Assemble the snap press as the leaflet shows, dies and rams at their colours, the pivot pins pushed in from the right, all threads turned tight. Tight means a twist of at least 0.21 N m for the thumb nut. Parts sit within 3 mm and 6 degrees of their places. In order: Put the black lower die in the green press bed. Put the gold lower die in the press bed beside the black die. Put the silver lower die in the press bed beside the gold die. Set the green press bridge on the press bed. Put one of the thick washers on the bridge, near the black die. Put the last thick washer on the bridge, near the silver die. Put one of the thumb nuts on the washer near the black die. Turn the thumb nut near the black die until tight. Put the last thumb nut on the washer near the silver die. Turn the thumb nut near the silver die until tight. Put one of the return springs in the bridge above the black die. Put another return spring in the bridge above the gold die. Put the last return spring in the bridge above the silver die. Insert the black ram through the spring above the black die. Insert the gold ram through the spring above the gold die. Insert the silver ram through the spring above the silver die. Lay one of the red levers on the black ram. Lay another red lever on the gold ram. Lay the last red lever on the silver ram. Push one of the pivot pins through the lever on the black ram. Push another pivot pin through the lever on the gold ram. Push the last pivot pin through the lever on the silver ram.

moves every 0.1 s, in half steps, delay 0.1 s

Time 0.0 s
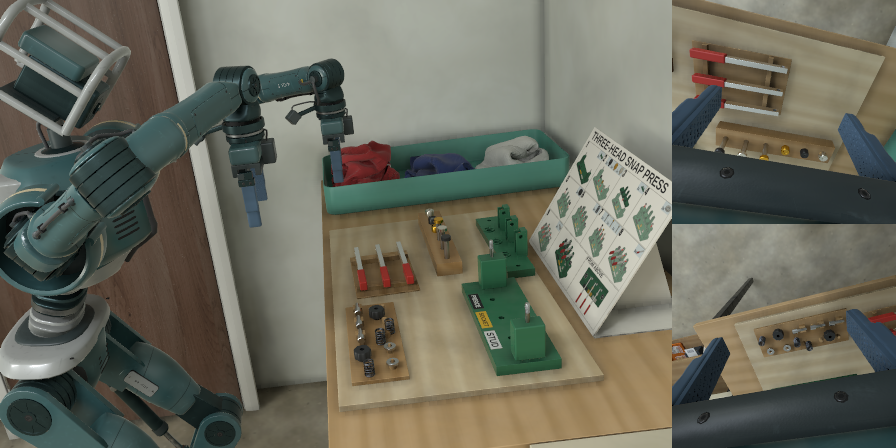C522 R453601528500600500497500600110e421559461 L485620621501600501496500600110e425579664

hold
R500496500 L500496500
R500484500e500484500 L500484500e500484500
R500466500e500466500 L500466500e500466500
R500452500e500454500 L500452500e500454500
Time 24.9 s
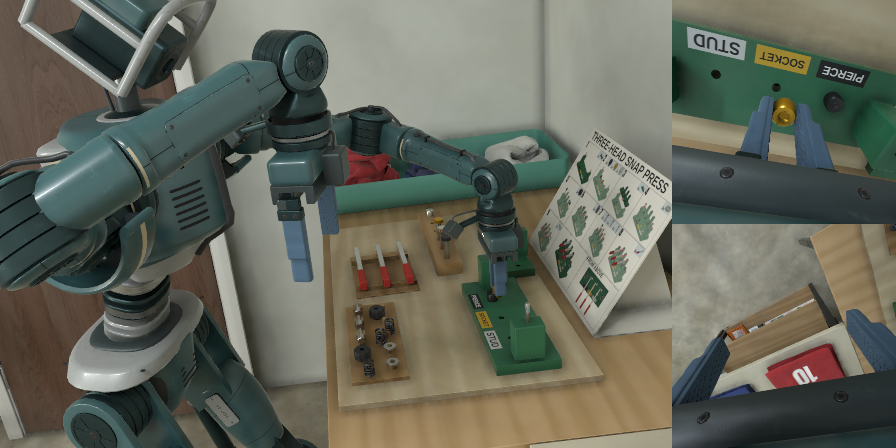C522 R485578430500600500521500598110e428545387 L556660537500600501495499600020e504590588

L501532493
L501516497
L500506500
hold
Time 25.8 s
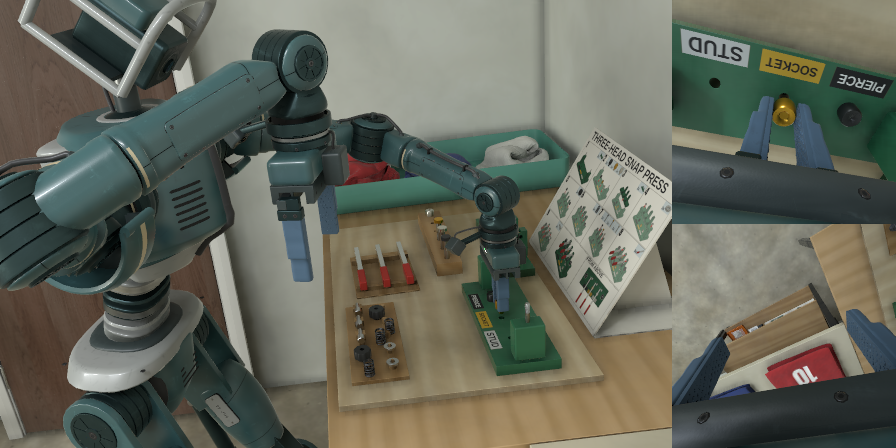C522 R485578430500600500521500598110e428546387 L557665536501600501495499600020e504592586

L500518500
L500520500
L500518500
L500510500
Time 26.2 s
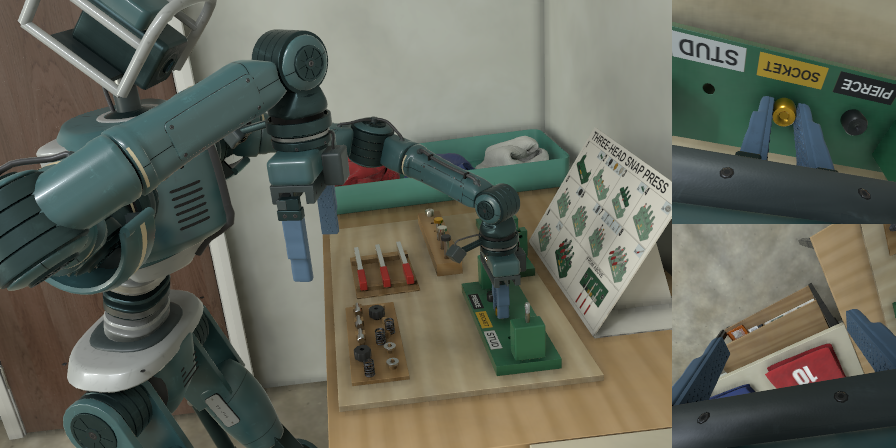C522 R485578430500600500521500598110e428546387 L557669536500600501495499600020e504594586

hold
hold
L500500500500500500513
hold
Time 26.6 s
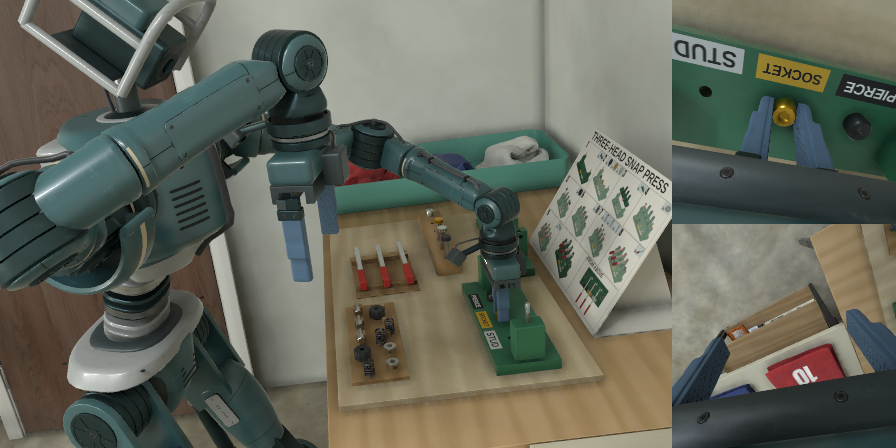C522 R485578430500600500521500598110e428546387 L557670536501600501495499600021e504595585

hold
hold
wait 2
L500488500
L498474501
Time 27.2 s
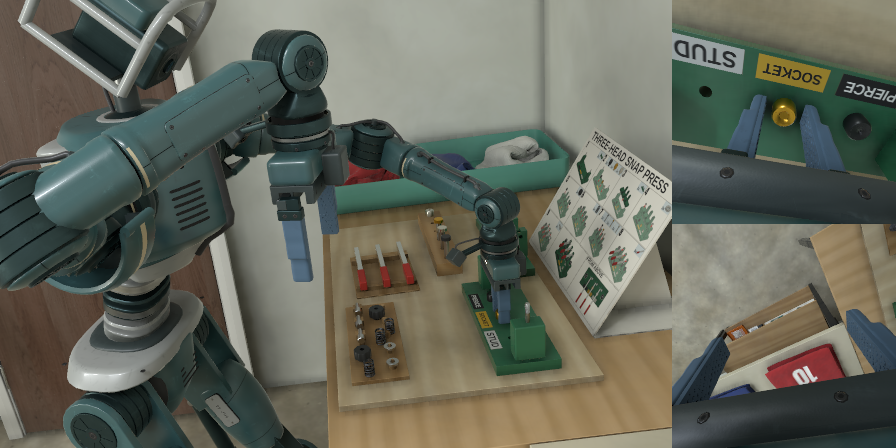C522 R485578430500600500521500598110e428546387 L557670536501600501495499600033e504594586

L497448508
L497430521500500500503
L495424546e494460549
L489426569e484456567
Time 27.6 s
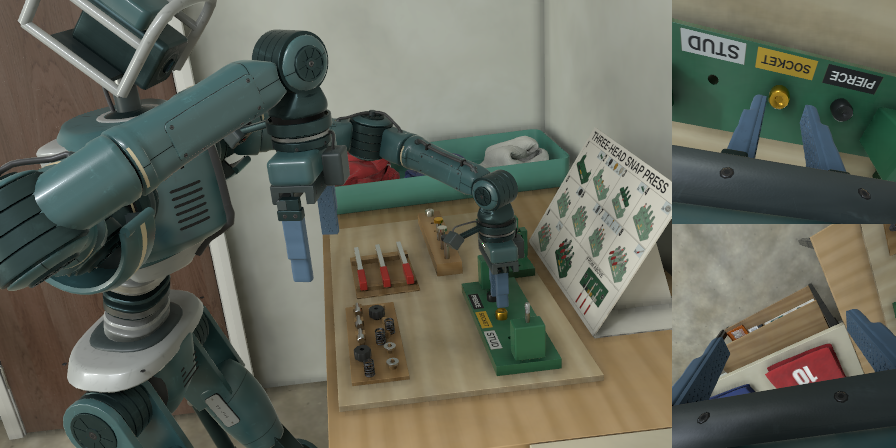C522 R485578430500600500521500598110e428545387 L556658539501600501495499600036e503588593

L486432581
L484438586
L485456593
L486474599501500502500
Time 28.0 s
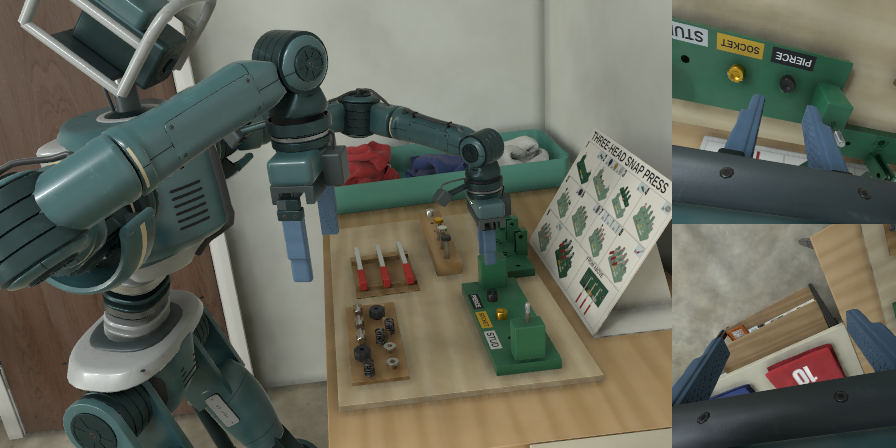C522 R485579430500600500521500598110e428546387 L554645554501600501495500600036e499582605

L484492604
L484502606
L483508607
L484510604e451488551
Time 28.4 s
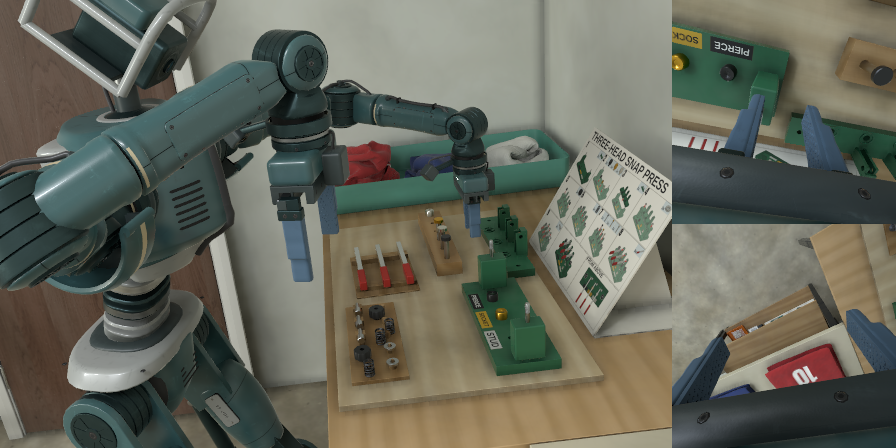C522 R485578430500600500521500598110e428546387 L550642576500600501495499600036e489581619

L484512604
L484512604
L483512607
L483512607
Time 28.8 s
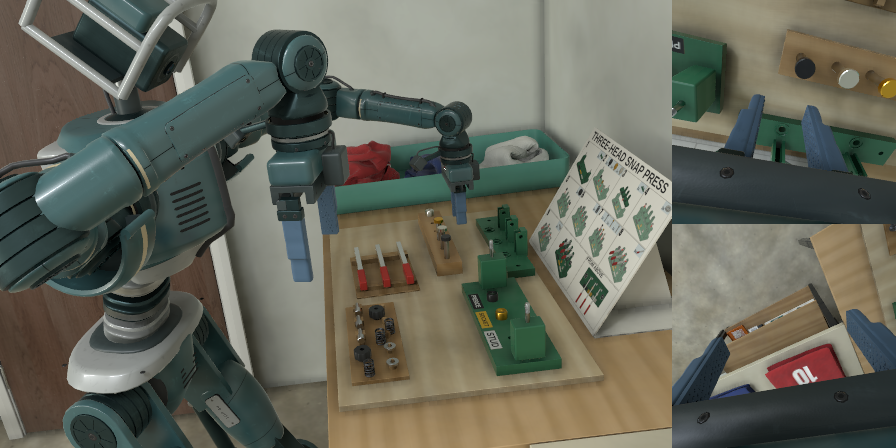C522 R485578430500600500521500598110e429546387 L546645598500600501495499600036e479579629

L484512604
L485512603
L484512606
L483512609
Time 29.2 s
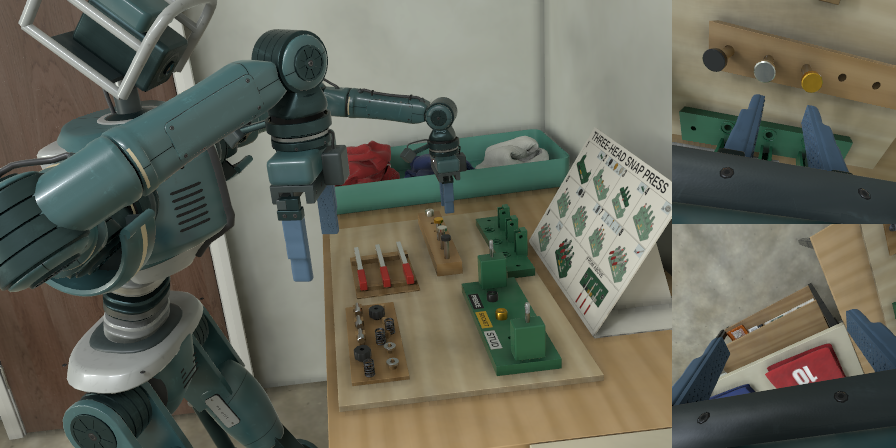C522 R485578430500600500521500598110e429546387 L543647621500600500495500600036e470579634

L483512607e483490510
L484512604e485496505
L485512601e495498502
L484518600502500499500e499506498
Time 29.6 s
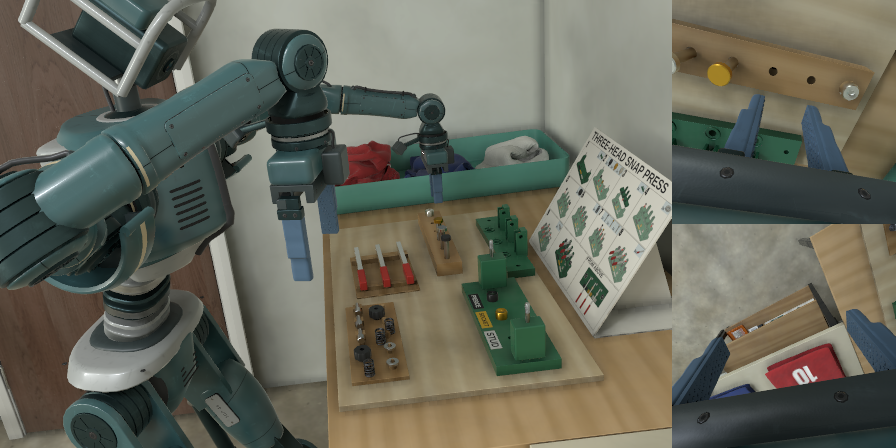C522 R485578430500600500521500598110e428545387 L538650646499600500495500600036e466579637

L489528577
L490542551
L496540526
L500530511
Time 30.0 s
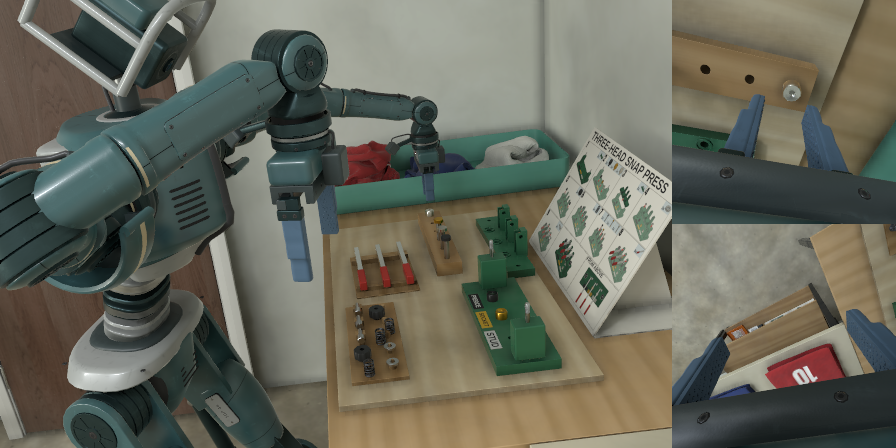C522 R485578430500600500521500598110e428545387 L536656660500600500495500600036e468581636

L501516502
hold
hold
hold
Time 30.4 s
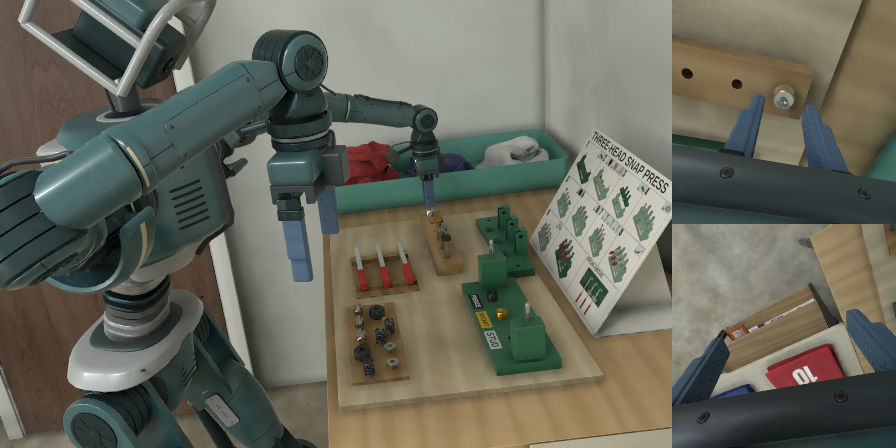C522 R485578430500600500521500598110e428545387 L536660661500600501495499600036e470582634

L500508500
L500516500
L499526498
L500530500
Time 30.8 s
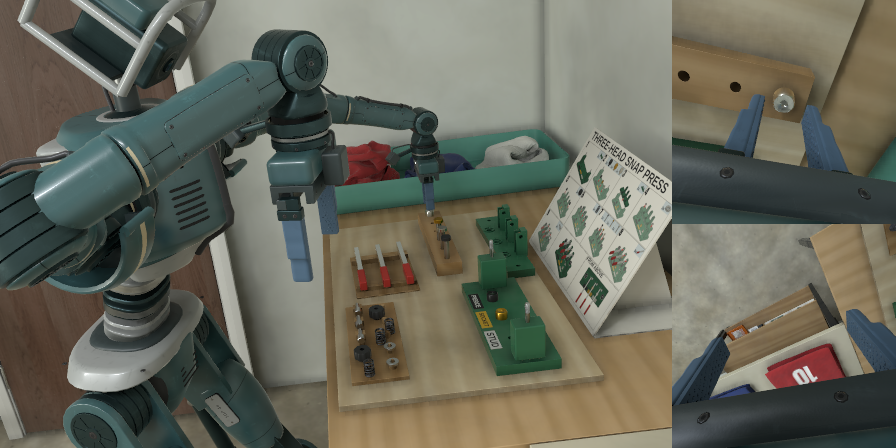C522 R485578430500600500521500598110e428545387 L536662661500600501495499600036e470583634

L500528500
L500520500
L500510500
hold
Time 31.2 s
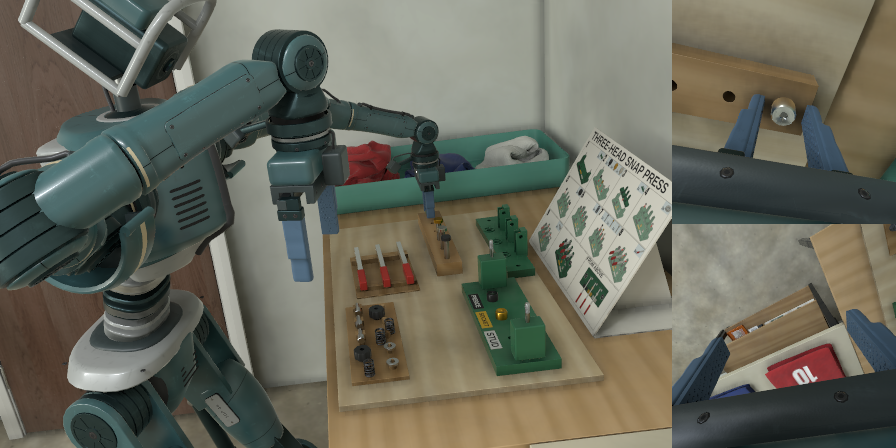C522 R485578430500600500521500598110e428545387 L536667661500600501495499600036e472586633

hold
L500500500500500500463
hold
hold
hold
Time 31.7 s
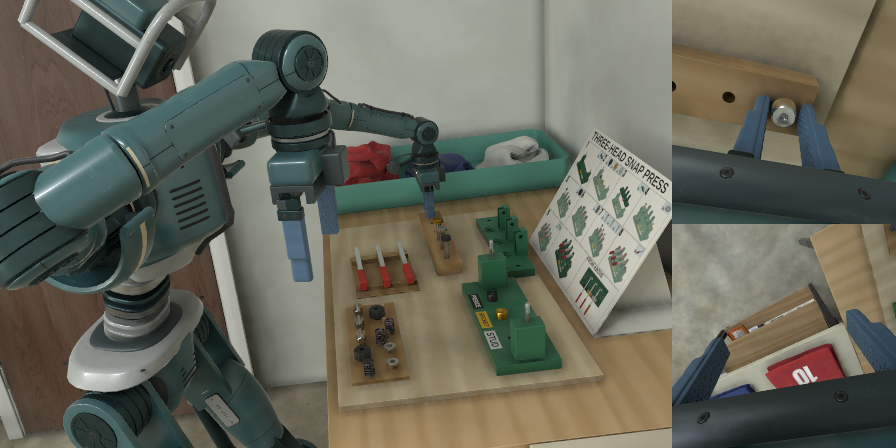C522 R485578430500600500521500598110e428545387 L536667661500600501495499600021e472586633

hold
hold
L500486500
L501470497
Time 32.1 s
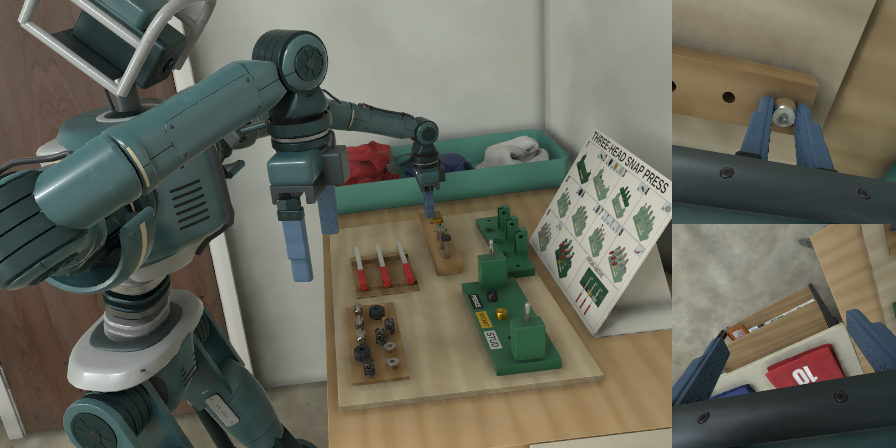C522 R485578430500600500521500598110e428545387 L536667661500600501495499600020e472586633

L502448486500502500500
L503434468500506500500
L509440437500516500500
L512456411500524500500
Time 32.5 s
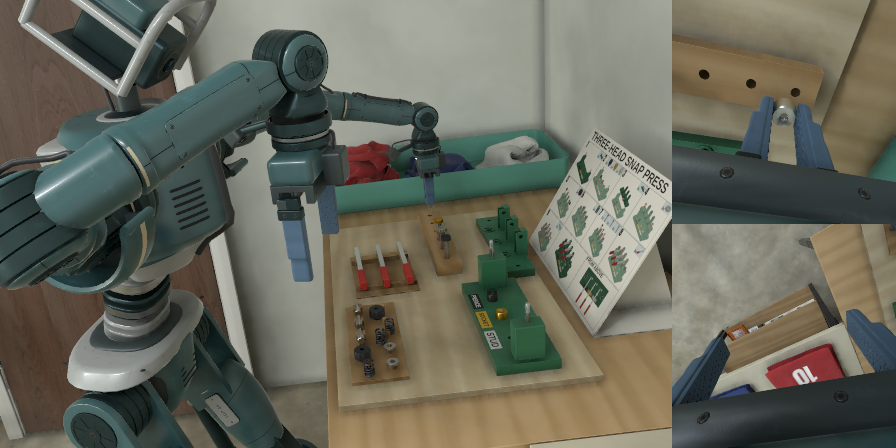C522 R485578430500600500521500598110e428545387 L537656657500600501499499600020e468581636

L516468396500526500500
L515472392498526501500
L515476392499526503500e516492493
L517478391499528503500
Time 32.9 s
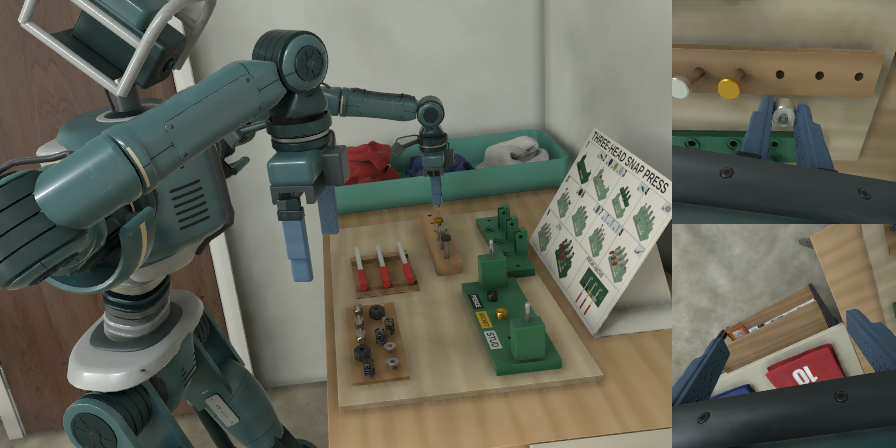C522 R485578430500600500521500598110e428545387 L540649635500600501518499598020e466579637

L516482394498526501500
L515488392500526500500
L517488391500526500500
L516488390498528501500
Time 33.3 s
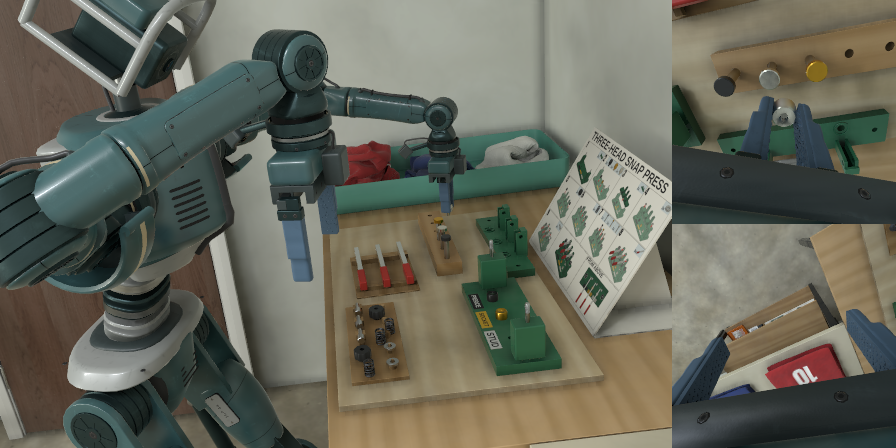C522 R485578430500600500521500598110e428545387 L543646612500600502537498593020e472579634

L517488391498528501500
L517488391500526500500e547496463
L516488390500526500500
L516490390500528500500
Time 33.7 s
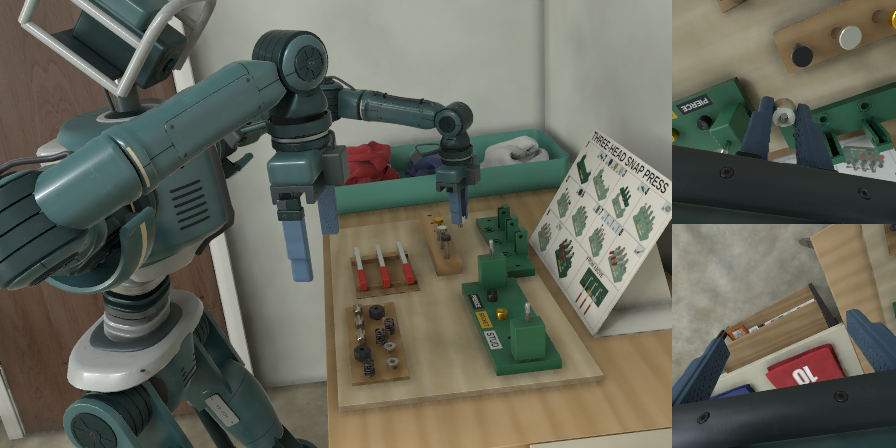C522 R485579430500600500521500598110e428545387 L547643589500600501554499584020e481579627

L517498391500528500500
L517504391500526500500
L517514391500526500500
L516520394500526500500
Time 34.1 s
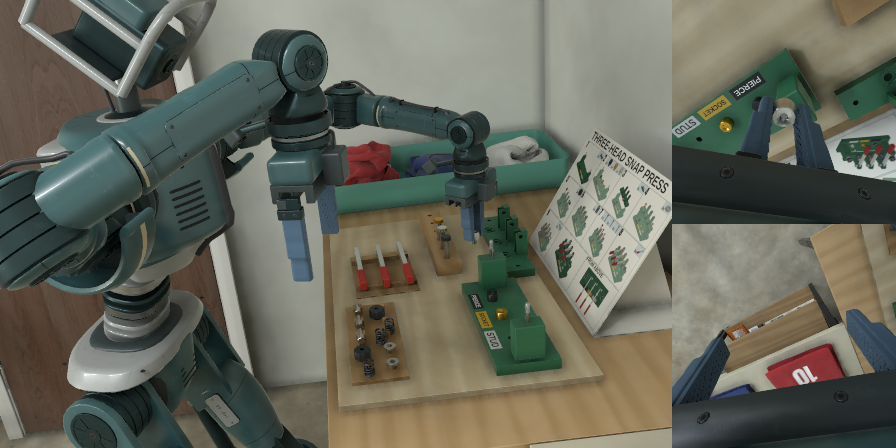C522 R485578430500600500521500598110e429546387 L551643565500600502570499571020e493581615

L515526392498526501500e542512424
L514530395497526499500e539510421
L515532397499526498500
L515532399500526500500
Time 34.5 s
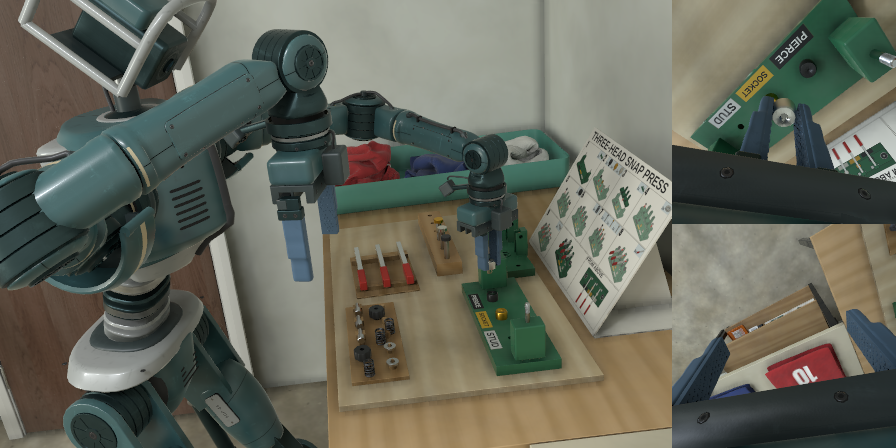C522 R485578430500600500521500598110e429545387 L554649543500600501582500557020e502583598

L514534401500524500500
L514536410499522498500
L510542434499516498500
L508544459499510498500
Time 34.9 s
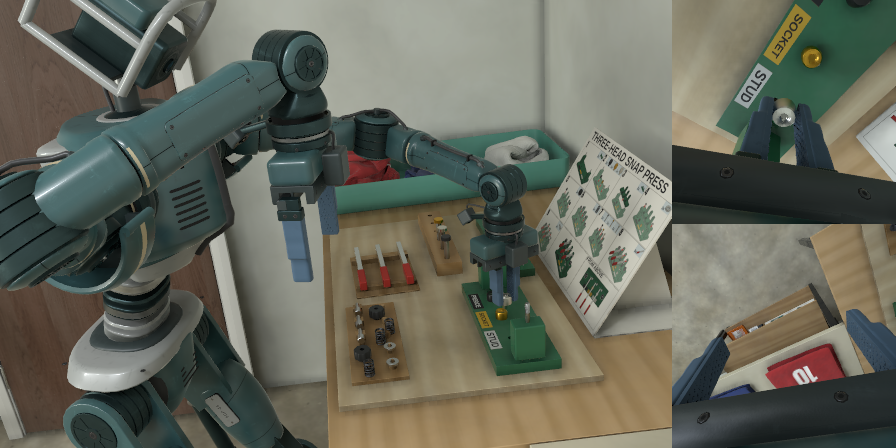C522 R485578430500600500521500598110e428545387 L557658521500600501591500541020e507589575

L504540480
L501532493
L500518500
L500506500
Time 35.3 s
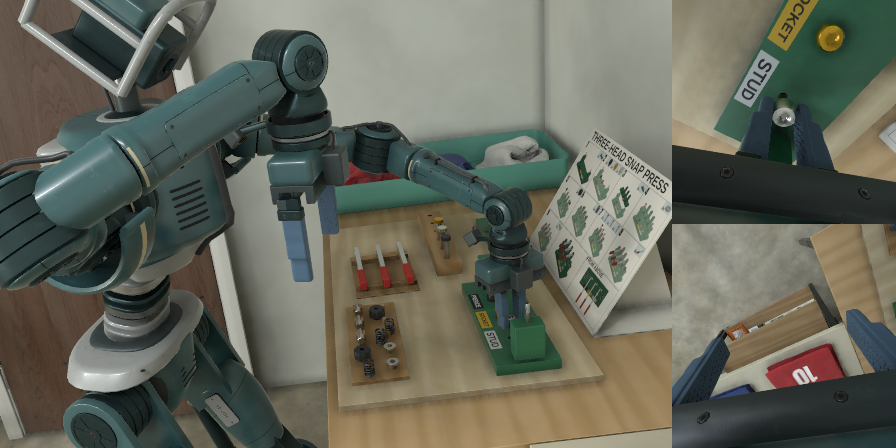C522 R485578430500600500521500598110e428545387 L558664519500600501592499539020e506592571

hold
hold
L500504500
L499512498
L499518498
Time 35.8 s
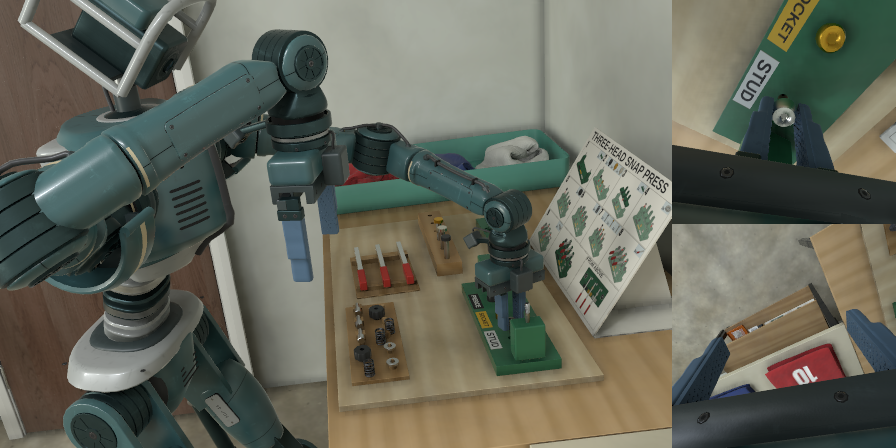C522 R485578430500600500521500598110e428545387 L558665519500600501592499539020e506593571

L500520500
L501520502
L500518500
L500510500
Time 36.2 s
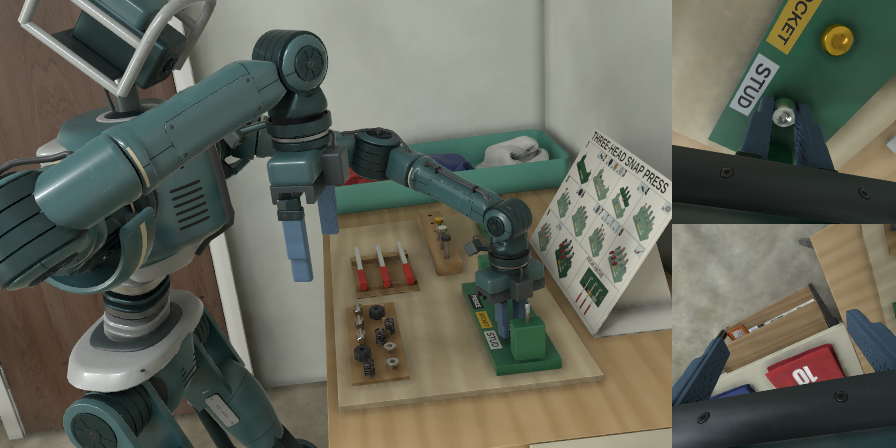C522 R485578430500600500521500598110e428545387 L558669519500600501592499539020e506595569

hold
hold
L500502500500500500513
hold
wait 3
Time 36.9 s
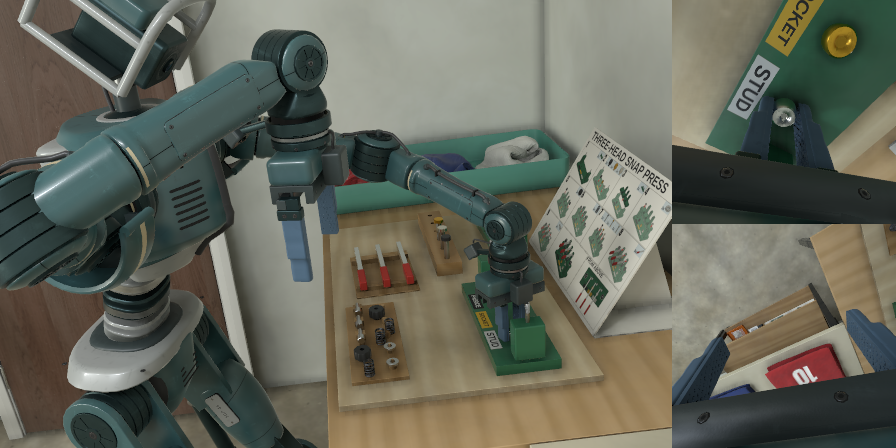C522 R485578430500600500521500598110e428545387 L558670519500600501592499539020e506596569

hold
hold
hold
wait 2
L500486500
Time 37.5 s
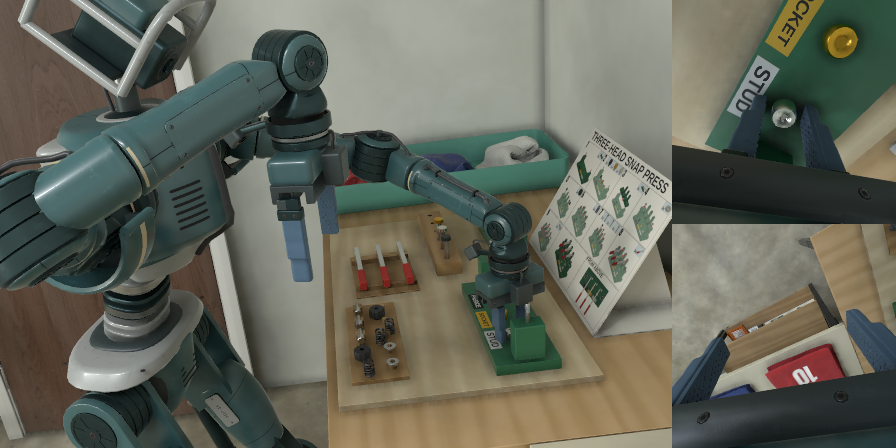C522 R485578430500600500521500598110e428545387 L558670519500600501592499539033e506596569

L501472502e506478508
L502448514500496500500
L501432530500490500504
L500434557500480500500
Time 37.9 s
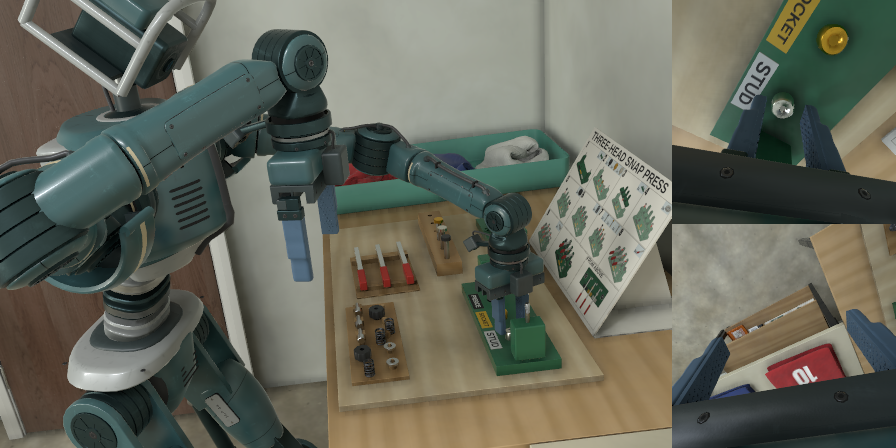C522 R485578430500600500521500598110e428545387 L558665520501600501592499540033e507592572

L500446583501470502500
L500454597501466502500
L501456598500466500500
L502456600500468500500e476474579
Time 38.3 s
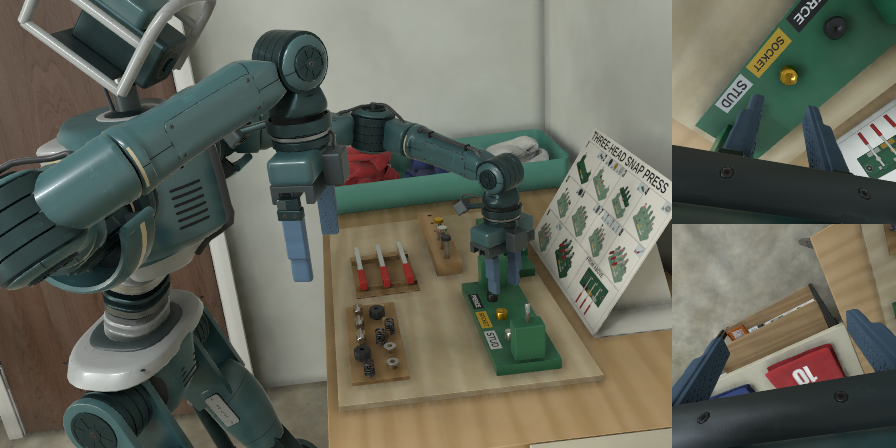C522 R485578430500600500521500598110e428545387 L558652535501600501582499557037e505586587

L502460600501470502500e473472571
L502468600501466502500
L501478598501460502500
L502488600500460500500
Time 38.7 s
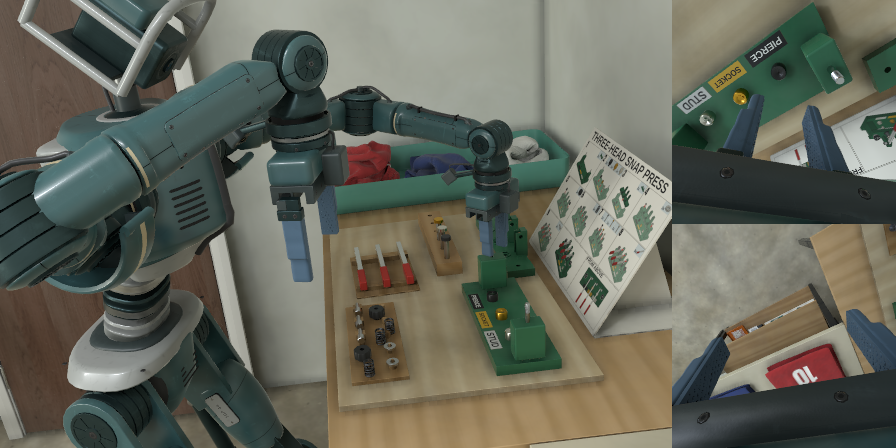C522 R485578430500600500521500598110e428545387 L558644557500600501566499575037e500581603

L501496603500462500500
L501502605500460500500
L501506603500458500500
L501508603500462500500e469492538
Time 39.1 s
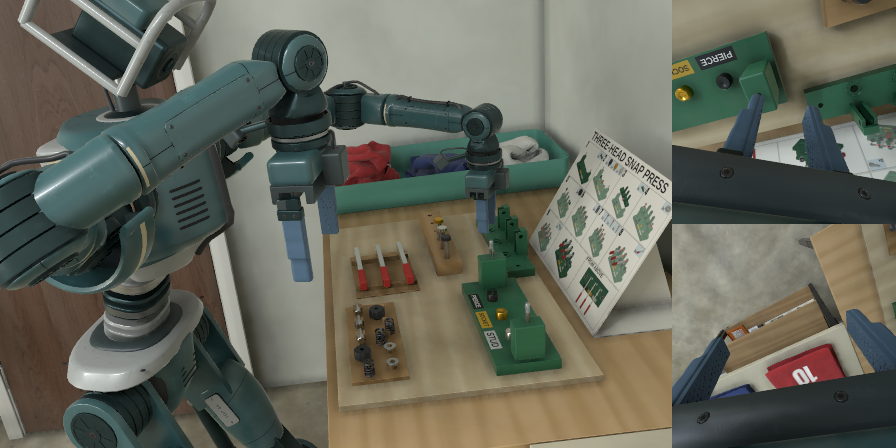C522 R485578430500600500521500598110e428545387 L558642581500600501538499593037e491581616

L502508607500466500500
L503508608500466500500
L501510609500464500500
L501510609502462499500
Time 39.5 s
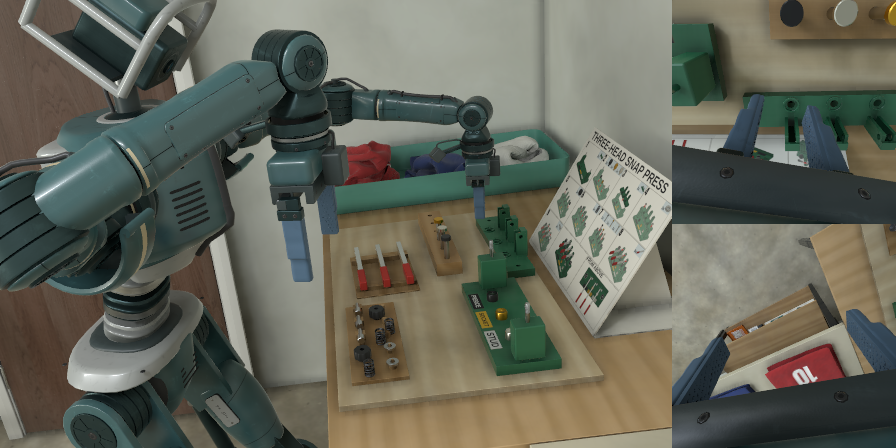C522 R485578430500600500521500598110e428546387 L558644601500600501515499599037e487580621

L502508607502464499500
L501506598500468500500
L500506588500474500500
L501506561502480499500
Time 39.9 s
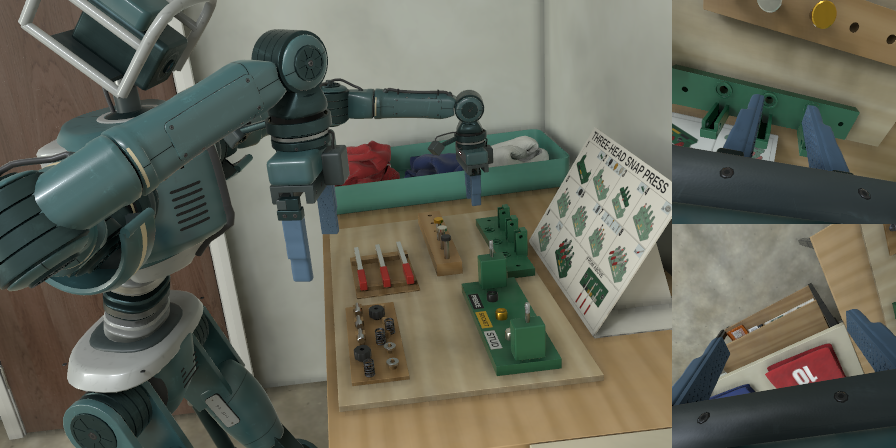C522 R485578430500600500521500598110e428546387 L558646624500600501489499599037e484581624

L501504532502486499500
L500500511502492499500
hold
L500500500500500500500
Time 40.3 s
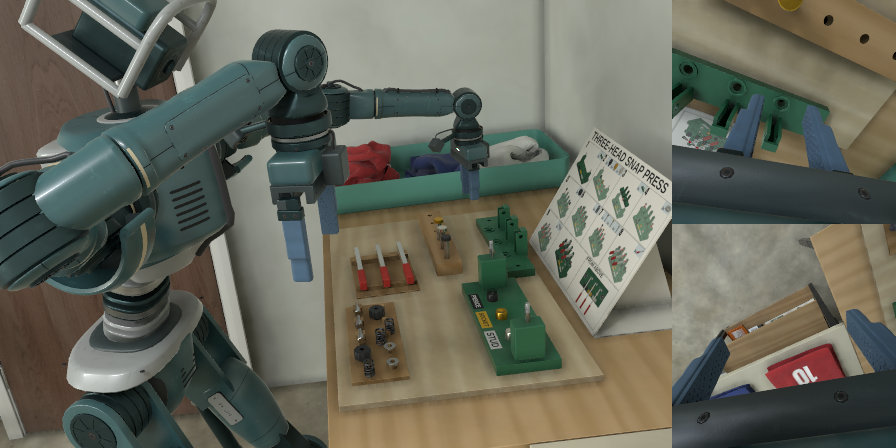C522 R485578430500600500521500598110e429546387 L558646632500600501478499597037e484582624

hold
hold
B500501499
B499505491
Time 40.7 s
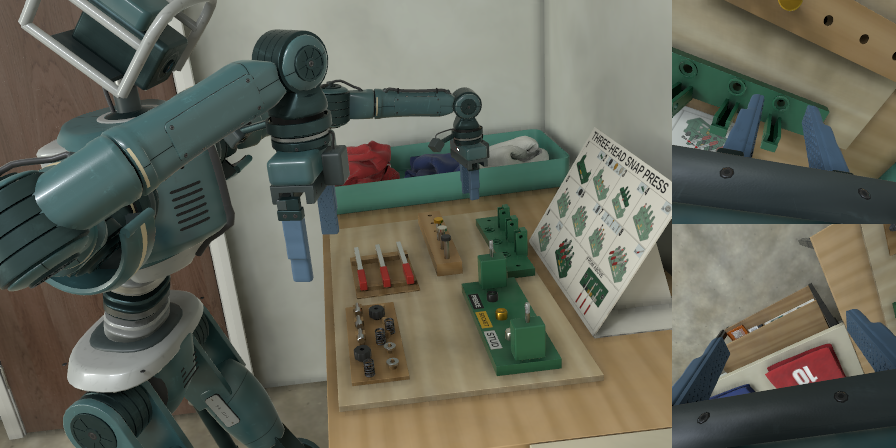C522 R485578430500600500521500598110e428546387 L558646632500600501478499597037e485582624

B499513478
B498522465
B498526458
B498526457
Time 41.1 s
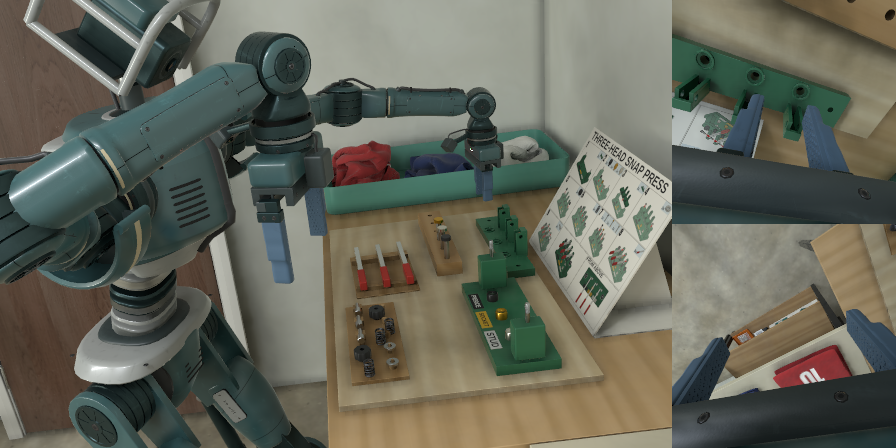C522 R480579431500600500528500596110e422546391 L568646627500600501485499599037e491582624

B499521465
B499513479
hold
L500498500
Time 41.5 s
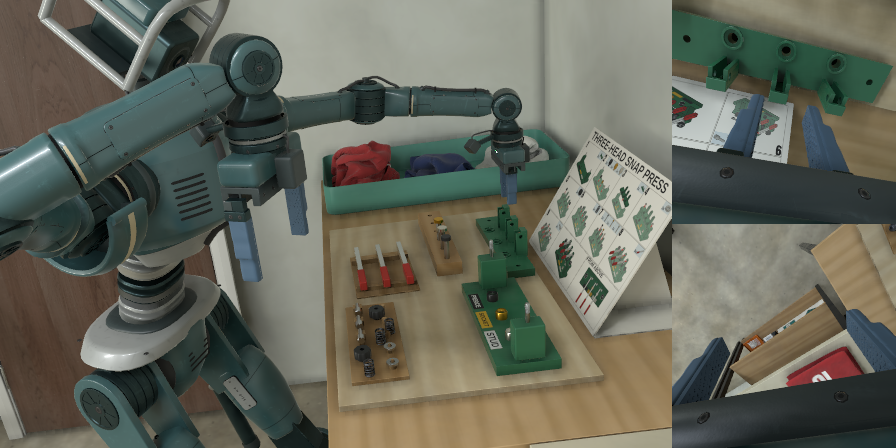C522 R474578433500600500537500593110e410546399 L578647620500600501494499600037e504582623

hold
hold
hold
hold
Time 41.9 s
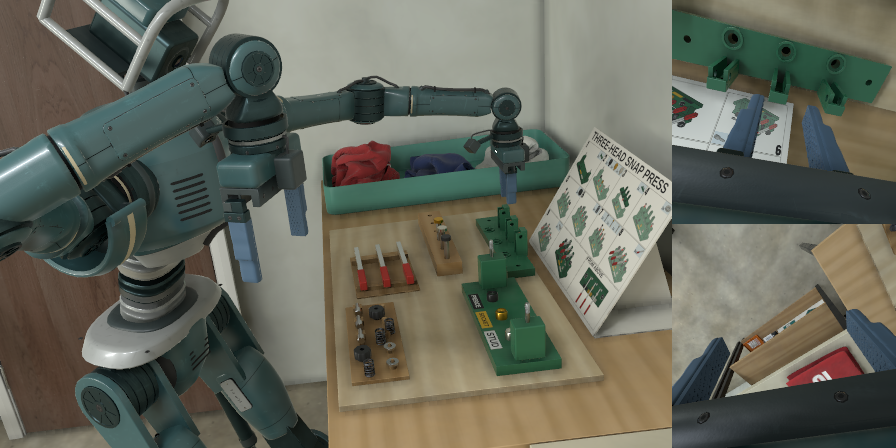C522 R474578433500600500537500593110e411546399 L578646620500600501493499600037e503582623

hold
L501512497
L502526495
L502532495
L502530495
